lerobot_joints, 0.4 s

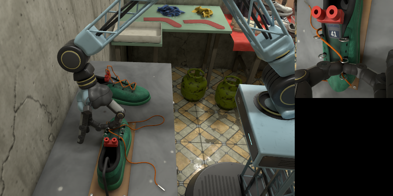R joints -2 35 10 95 8 67 2, 665 164 83, -32 17 -93, 95 11 -30, 0, tips 0 -14 158, 30 103 173, 0 7 160, -30 98 174. Torso joints 524. Camera 481 700 701, 7 -75 -65, -99 -10 1
{"j1.pos": -2.4, "j2.pos": 34.9, "j3.pos": 10.0, "j4.pos": 94.8, "j5.pos": 7.9, "j6.pos": 67.3, "j7.pos": 2.3, "grip.pos": 0, "thumb_x.pos": 0.0, "thumb_y.pos": -14.2, "thumb_z.pos": 157.9, "index_x.pos": 30.3, "index_y.pos": 103.3, "index_z.pos": 173.2, "middle_x.pos": 0.0, "middle_y.pos": 7.3, "middle_z.pos": 159.6, "ring_x.pos": -30.3, "ring_y.pos": 98.0, "ring_z.pos": 174.3, "t1.pos": 523.7}

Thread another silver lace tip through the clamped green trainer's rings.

{"j1.pos": -2.5, "j2.pos": 34.9, "j3.pos": 10.0, "j4.pos": 94.8, "j5.pos": 7.9, "j6.pos": 67.3, "j7.pos": 2.3, "grip.pos": 9, "thumb_x.pos": 0.0, "thumb_y.pos": -20.3, "thumb_z.pos": 157.7, "index_x.pos": 30.3, "index_y.pos": 120.9, "index_z.pos": 159.6, "middle_x.pos": 0.0, "middle_y.pos": 17.5, "middle_z.pos": 160.4, "ring_x.pos": -30.3, "ring_y.pos": 124.3, "ring_z.pos": 156.7, "t1.pos": 523.7}
